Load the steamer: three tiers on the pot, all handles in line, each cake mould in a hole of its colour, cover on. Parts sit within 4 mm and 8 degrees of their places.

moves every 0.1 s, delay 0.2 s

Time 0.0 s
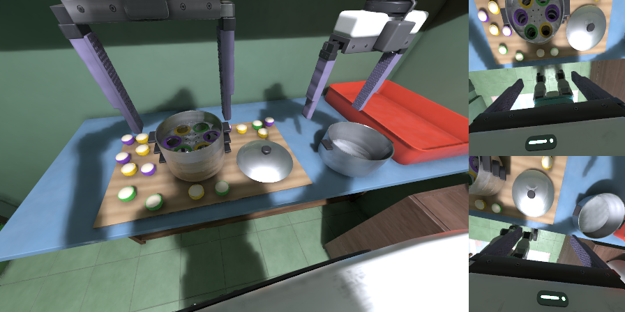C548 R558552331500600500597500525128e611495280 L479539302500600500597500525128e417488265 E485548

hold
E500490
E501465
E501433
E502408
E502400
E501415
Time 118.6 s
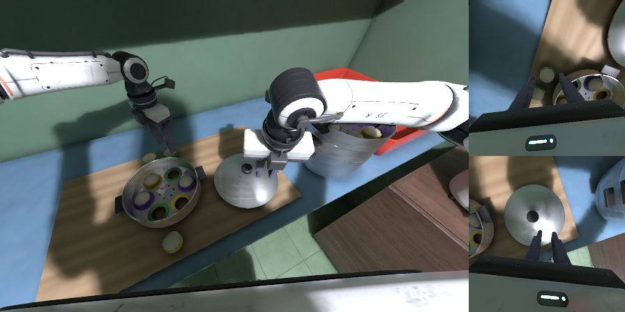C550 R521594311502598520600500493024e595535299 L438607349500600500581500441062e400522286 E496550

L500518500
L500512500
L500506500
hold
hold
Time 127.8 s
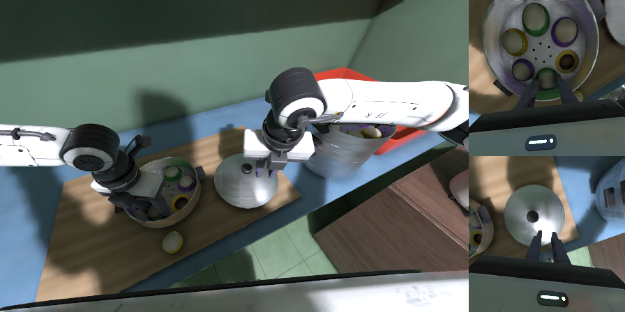C550 R521594311502598520600500493024e595535299 L443614292500600500599500490046e379518265 E496550

hold
hold
L500498500
L500491500e501492498
L500481499
L503470496499498501500
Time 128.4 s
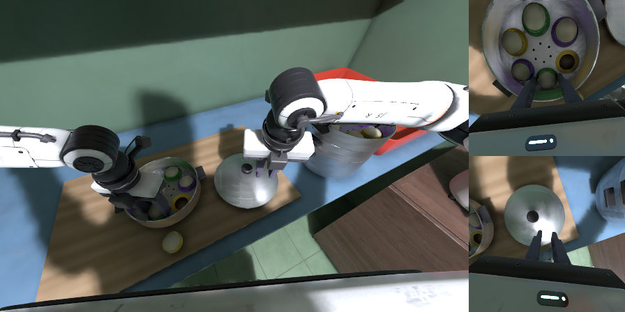C550 R521594311502598520600500493024e595535299 L443614292500600500599500490056e379517265 E496550

L508464491497495501505
L514474482494491500500
L520488475492488500500
L522500472491487500500e514492514
L522506473491487499500
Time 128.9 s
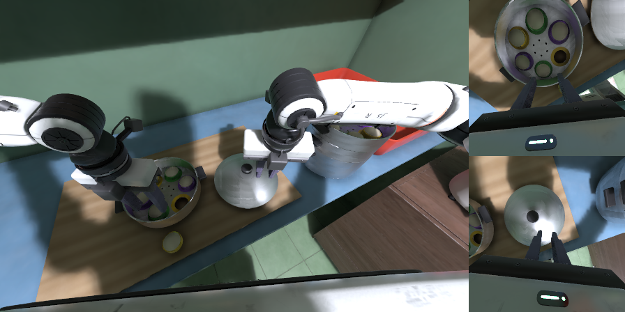C550 R521595312502598520600500493024e595535299 L448599286500600495600500500056e381510265 E496550

L519508477493488499500
L515509481494490499500
L511508486496493498500
L507506491497496498500
L504503495
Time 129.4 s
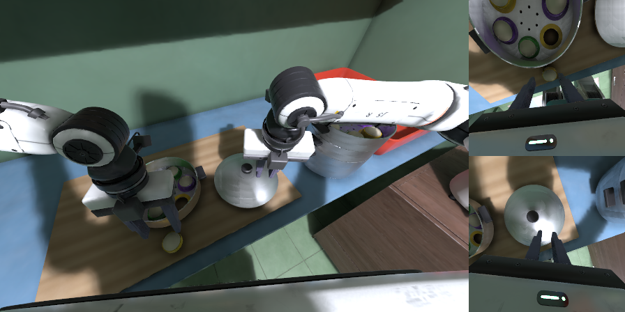C550 R521594311502598520600500493024e595535299 L458602273503598481598501522061e387510271 E496550

L501501499
L500500500500500500500
hold
L500501501
L500507501
L500515500
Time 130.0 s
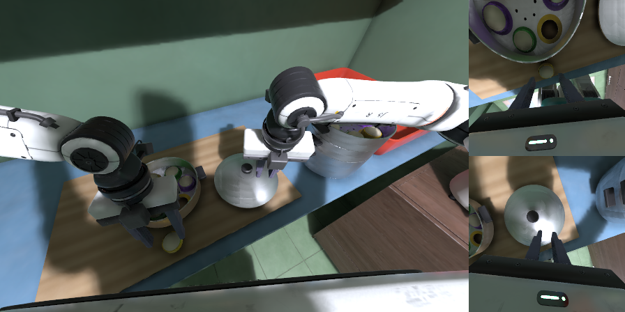C550 R521594311502598520600500493024e595535299 L459604271505598480597500524061e387511272 E496550

L500520499
L500522500501500500490
L500518500
L500512500500500500500e502503504
L500506500e501499502
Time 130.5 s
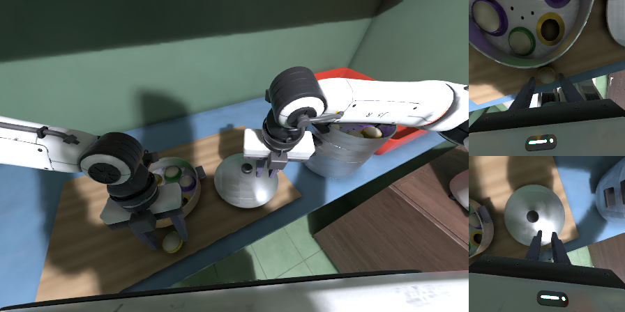C550 R521594311502598520600500493024e595535299 L459613271505598480597500524061e389516276 E496550

hold
hold
L500499500500500500490
hold
hold
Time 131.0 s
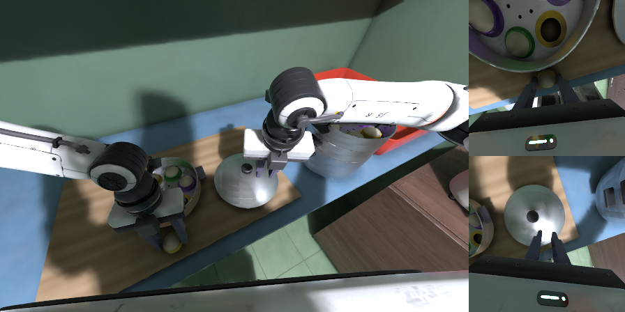C550 R521594311502598520600500493024e595535299 L459615271505598480597500524047e389516276 E496550

hold
L500499500500500500495
L500491501
L500481502500499500500
L500470505500498500500
L499462510500496500500
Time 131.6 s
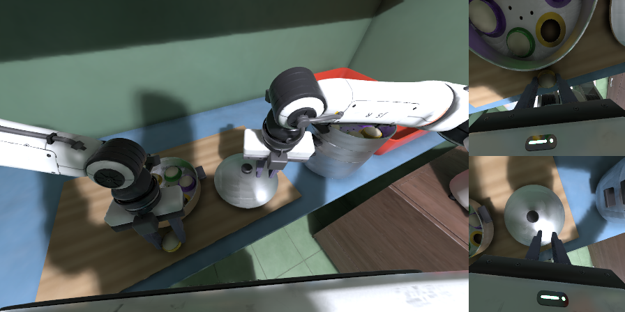C550 R521594311502598520600500493024e595535299 L459611272505598480597500525046e388514275 E496550

L499465521499492500500
L499473532499489500500e501489495
L499484539500487500500
L499494540500485501500
L500499534500487500500
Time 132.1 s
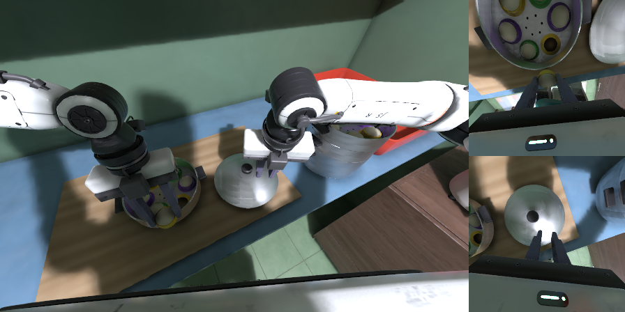C550 R521594312502598521600500493024e595535299 L459595286509598481591500541046e386508270 E496550

L500501528501490500500
L499503519501493500500
L499505510501496500500
L500503505
hold
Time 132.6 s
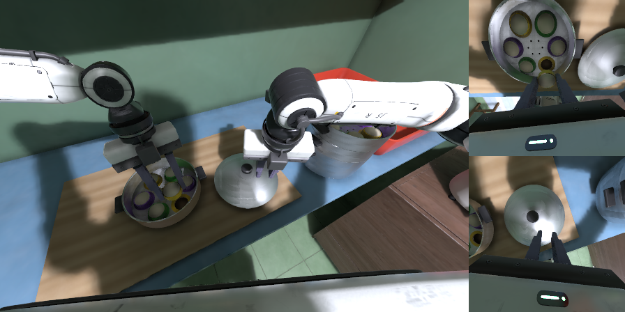C550 R521594311502598520600500493024e595535299 L458596299512598483583500556046e389510273 E496550

L500500500
hold
L500502500
L500511500
L500523499e504506506
L500532499
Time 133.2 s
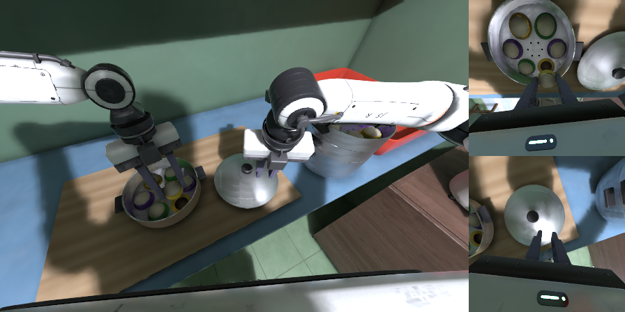C550 R521594311502598520600500493024e595535299 L459597299512598483583500556046e389511274 E496550

L500535500500500500500
L500529500
L500519500500500500511
L500510500
hold
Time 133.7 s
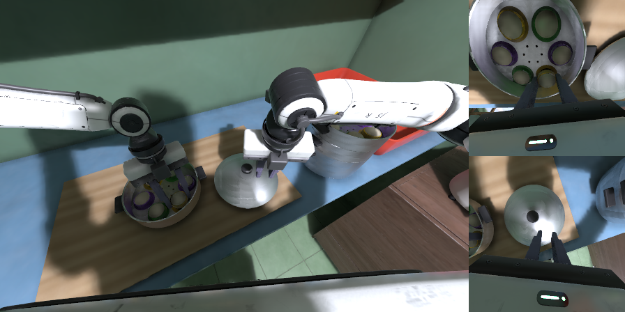C550 R521594311502598520600500493024e595535299 L459613299511598483583500556046e391517278 E496550

hold
hold
hold
R499500500 L500498500
R494501499 L500490500
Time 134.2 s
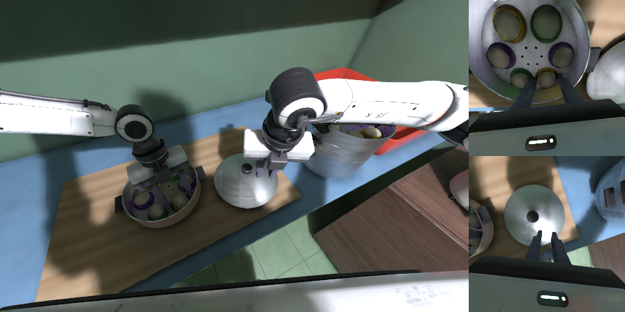C550 R521594311502598520600500493024e595535299 L459615299511598483583500556057e391517278 E496550

R488501499 L499480501
R482502499 L493470506e494486490
R476502498 L484466513e492486487
R471503498 L474475522e490494488
R467503498 L465487529e490502491
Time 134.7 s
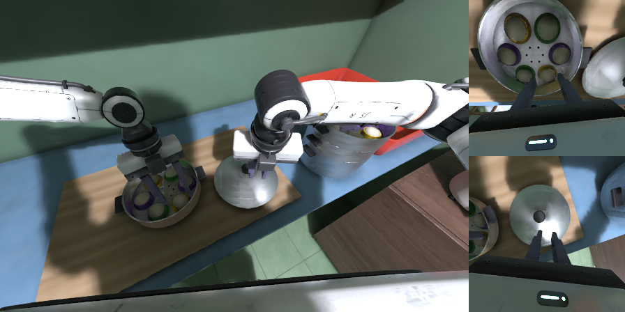C550 R513595311502598520600499493024e586536302 L455602302512598483583500556057e388512274 E496550

R465503498 L461493533e493506495
R465503497 L461496533e496504497
R465503497 L461496533
R465503498 L461496533
R466503498 L461497533
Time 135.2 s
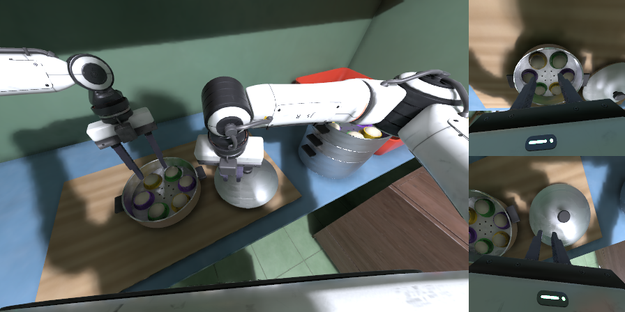C550 R494597310502598520600499493024e567536307 L434597319512598482583500556057e385514271 E496550

R467503497 L461497534
R471503497 L462496533
R474503498 L464496532
R479502499 L469497528e516503515
R483501499 L475498522
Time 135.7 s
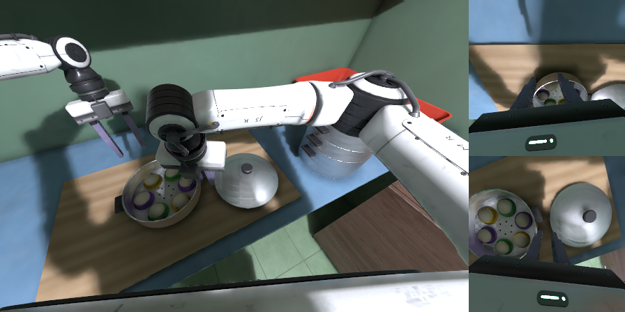C550 R477599308502598520600499493024e550536306 L413595337512598482583500556057e389519277 E496550

R488501499 L482498516
R492501500 L488500511
R496500500500500501500 L494500507
hold
hold
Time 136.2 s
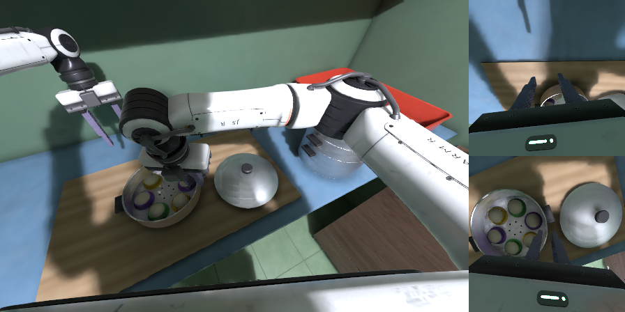C550 R471599308502598520600500493024e544536305 L404594345512598482583500556057e395521282 E496550

hold
R500510501
R500520501
R501527500
R500530500500500500492
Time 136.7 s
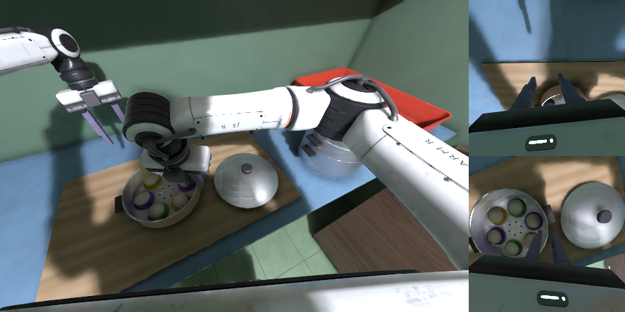C550 R471603308501598520600500493024e544539305 L404594345511598483583500556057e395521282 E496550

R500525500
R500516500
R500507500
R500502500
hold
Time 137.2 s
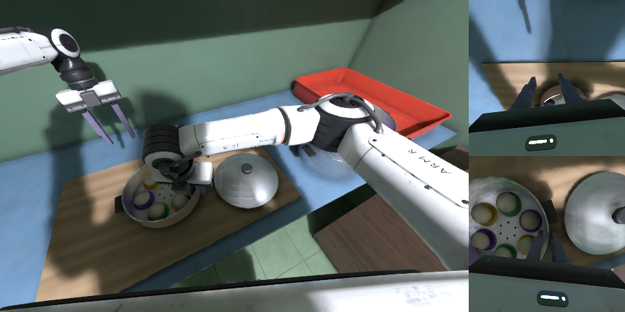C550 R471614308502598520600500493016e544544305 L404594345511598483583500556057e395521282 E496550

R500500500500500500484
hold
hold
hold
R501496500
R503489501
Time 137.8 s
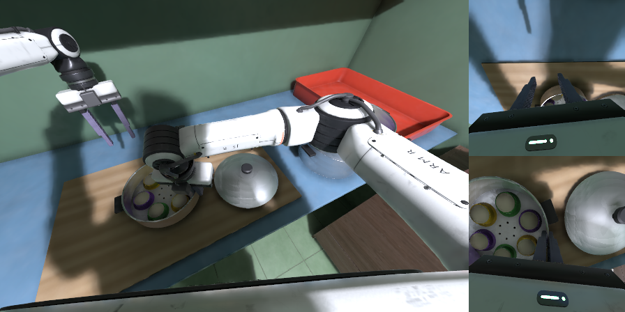C550 R471615308502598520600500493005e544544305 L404594345511598483583500556057e395521282 E496550

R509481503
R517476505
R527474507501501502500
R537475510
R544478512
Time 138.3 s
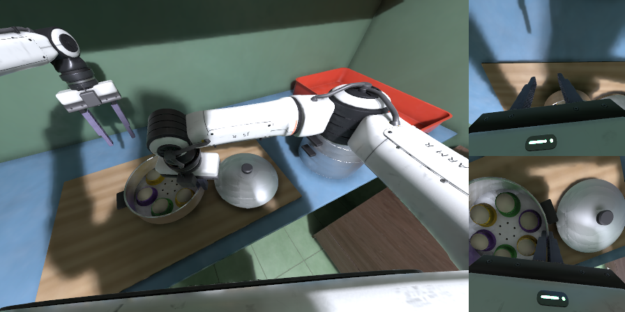C550 R479605310502598521600500493011e552539306 L404594345511598483583500556057e395521282 E496550

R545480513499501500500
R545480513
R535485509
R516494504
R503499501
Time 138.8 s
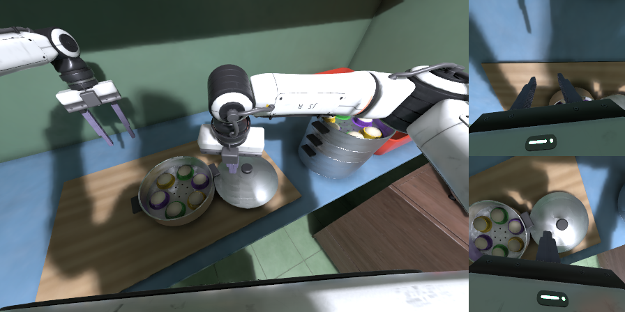C550 R502594317501598521600501492000e576533305 L404594345511598483583500556057e395521282 E496550

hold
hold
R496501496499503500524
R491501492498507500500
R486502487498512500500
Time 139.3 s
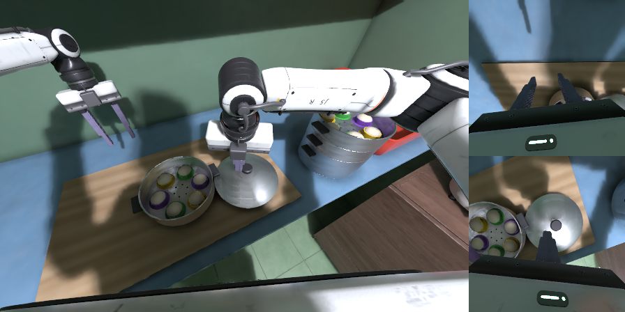C550 R502593316502598520599500490000e576533305 L404594345511598483583501556057e395521282 E496550

R482503484497515501500
R480504482497516501500
R479504482497517501500
R479504481496517501500
R480503481496517502500
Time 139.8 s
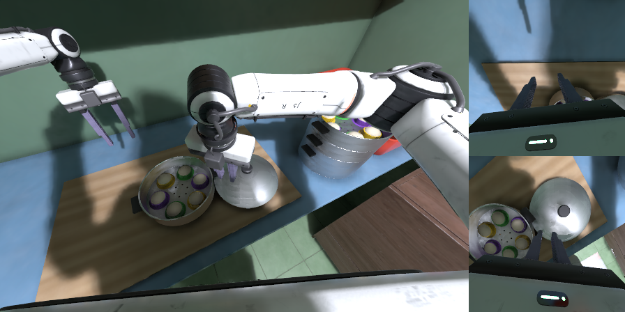C550 R493595308506599514593500463024e563534307 L404594345511598483583501556057e395521282 E496550

R480503481497517502500
R479504481497517502500
R479504482497517503500
R479503482497517503500
R479503481497516503500
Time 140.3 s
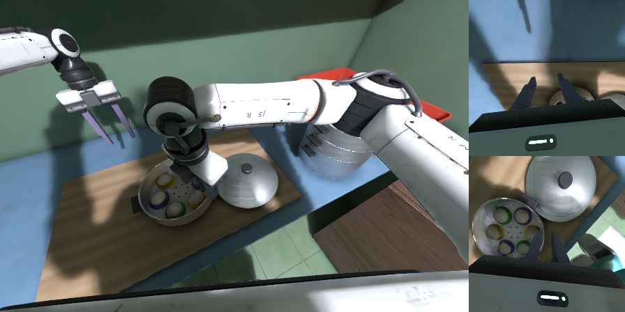C550 R482597298506600506578500437024e553536307 L404594345511598483583501556057e395521282 E496550

R480503482498516503500
R483503485498514503500
R486503488499512503500
R489502491499509502500
R493501494499505501500
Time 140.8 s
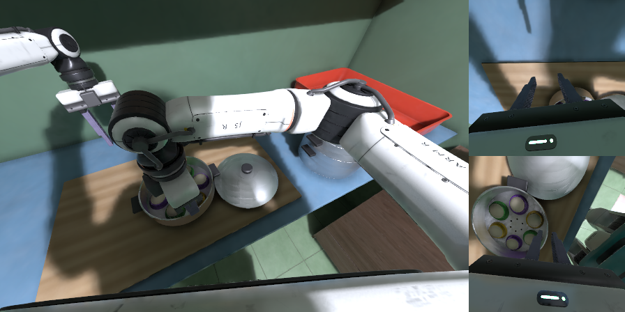C550 R471599288501600501554500416024e543539305 L404594345511598483583501556057e395521282 E496550

R496500497
R499500499
hold
hold
R500510500500501500500
R500520501
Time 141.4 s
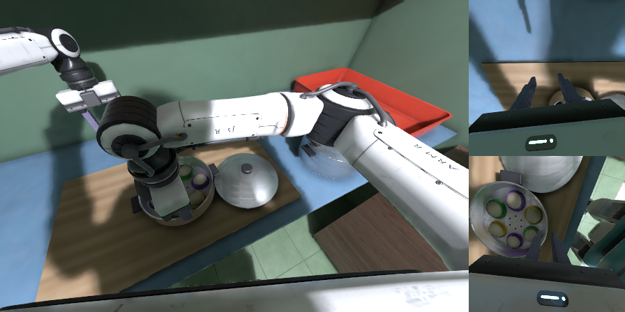C550 R469599287500600500550500413024e541540304 L404594345511598483583500556057e395521282 E496550

R501527501
R501530501500500500492
R500524500
R500516500
R500508500
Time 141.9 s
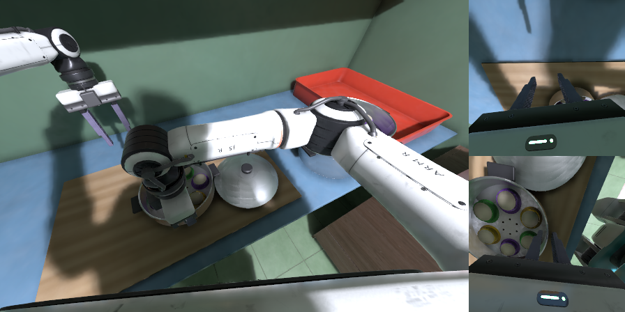C550 R469612287500600500549500413024e542546304 L404594345511598483583501556057e395521282 E496550

hold
hold
R500500499500500501484
hold
R500500500500500500500
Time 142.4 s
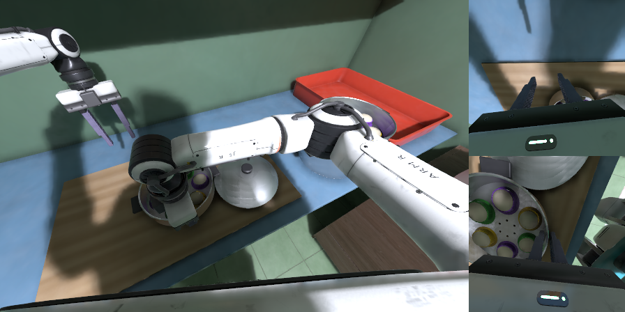C550 R469615287500600500549500413005e542547304 L404594345511598483583500556057e395521282 E496550

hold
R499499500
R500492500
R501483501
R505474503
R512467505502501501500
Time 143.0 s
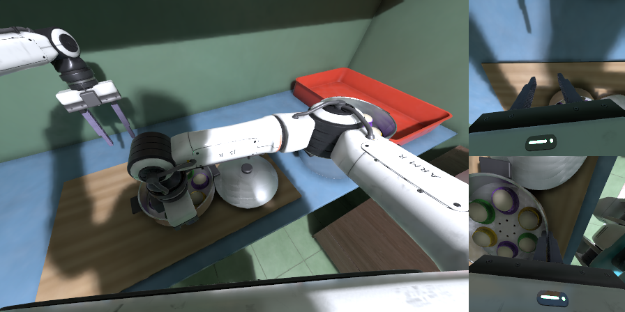C550 R470611287501600498549498413004e542546304 L404594345511598483583501556057e395521282 E496550

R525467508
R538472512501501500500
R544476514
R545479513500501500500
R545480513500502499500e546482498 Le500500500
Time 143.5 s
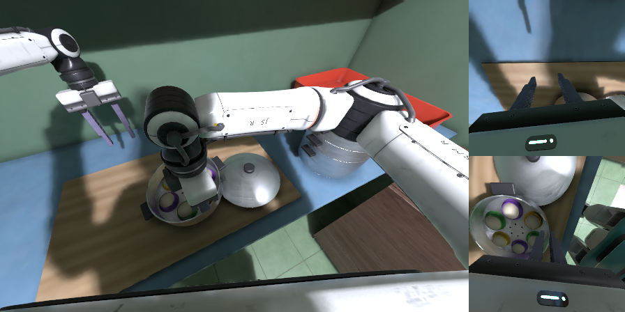C550 R485595292499600500548500412000e558538307 L404594345511598483583500556057e395521282 E496550

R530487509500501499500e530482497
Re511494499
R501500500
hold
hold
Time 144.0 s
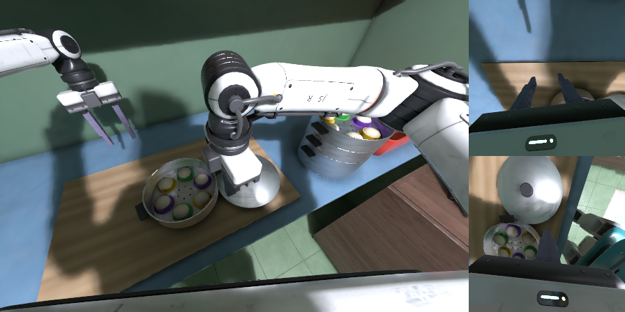C550 R497591295499600500546501411000e571534306 L404596345511598483583500556057e395522282 E496550

hold
R491504497500498500524 L500500500
R481509493500496500500
R471514489500493500500
R465516488500492500500
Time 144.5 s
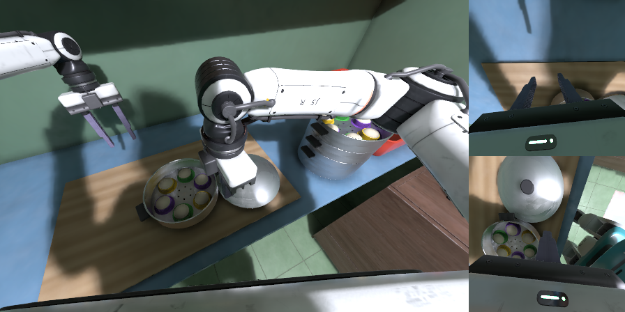C550 R493593294500600500549500413000e567535307 L404596345511598483583501556057e395522282 E496550

R466516488500492500500
R470513489500493501500
R479510492500495501500
R486506496
R493503498500499501500
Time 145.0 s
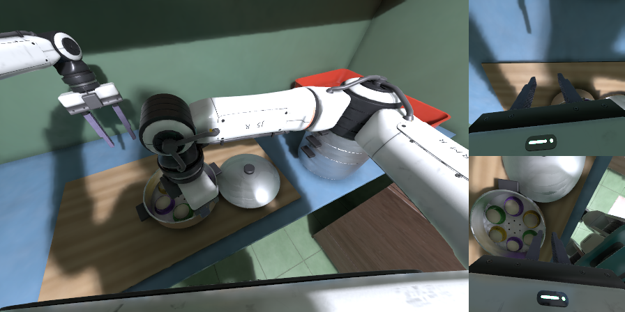C550 R477601288500600500560499420024e549538306 L404596345511598483583501556057e395522282 E496550

hold
hold
hold
R500506500
R500513501
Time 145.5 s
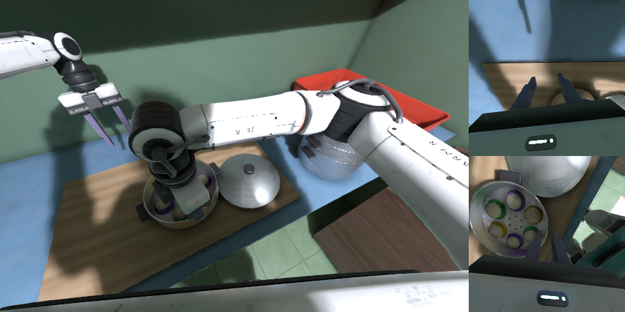C550 R475601287500600500561500421024e548539306 L404596345511598483583500556057e395522282 E496550

R501520501
R500524501501500500500
R500523500
R500519500500500500492
R500514500
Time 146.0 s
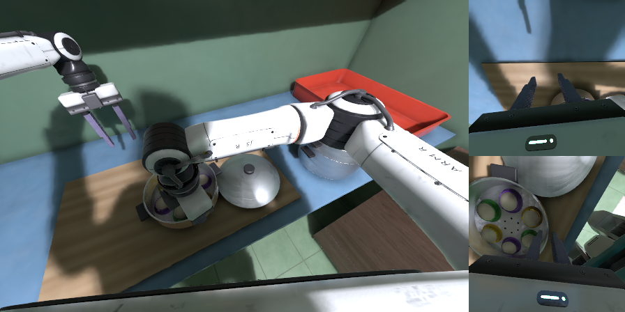C550 R475612288500600500561500421024e548544305 L404596345511598483583500556057e395522282 E496550

R500510500
R500505500
hold
hold
R500500500500500500484
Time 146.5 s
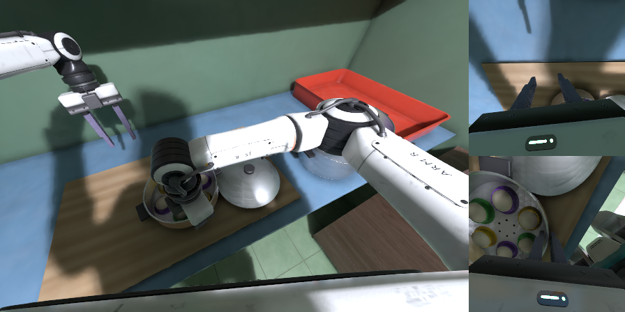C550 R475617288500600500561500421016e548546305 L404596345511598483583500556057e395522282 E496550

hold
hold
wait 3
R500498500
R500497500
R500494500
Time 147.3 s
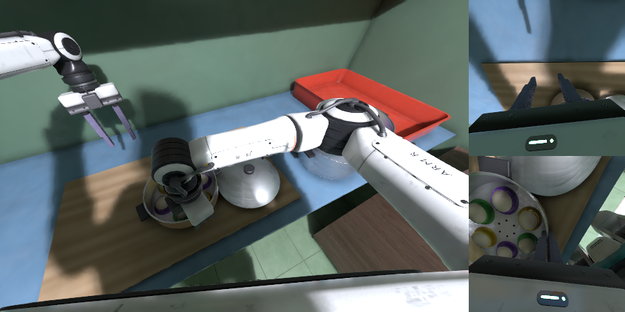C550 R476617287500600500561500421004e548546305 L404596345511598483583500556057e395522282 E496550

R499492500
R499490501
R499490501
R500491501
R500494500502500501500
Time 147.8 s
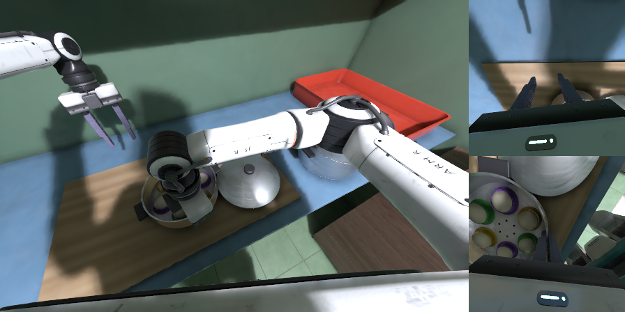C550 R476613287501600499561499421004e548545305 L404596345511598483583500556057e395522282 E496550

R499496500
R499498501502500502500
hold
hold
R500493500
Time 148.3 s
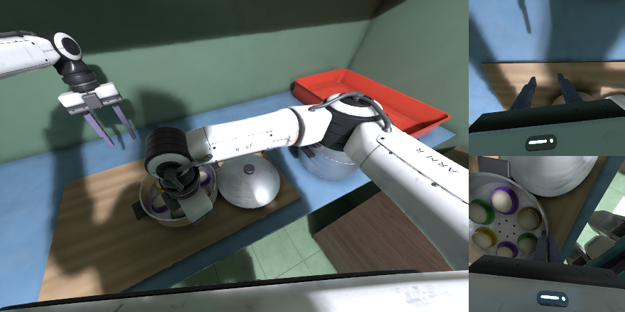C550 R476612288500600500561500421004e548544305 L404596345511598483583500556057e395522282 E496550

R500487500
R500480501
R502475501
R511471504
R521469507502501501500
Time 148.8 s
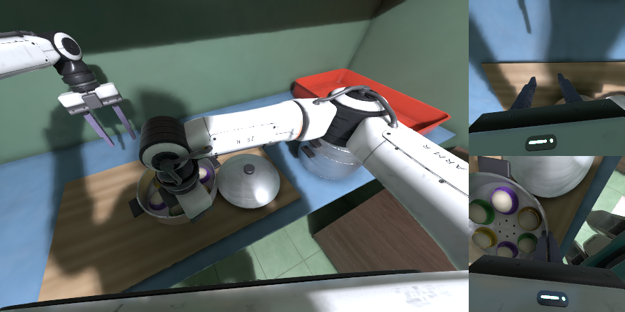C550 R476604288500600500561500421004e549540306 L404596345511598483583500556057e395522282 E496550

R532472510501503501500
R540476513501503500500
R545478515501503500500
R546479515501503500500
R546480514501503500500e547488491
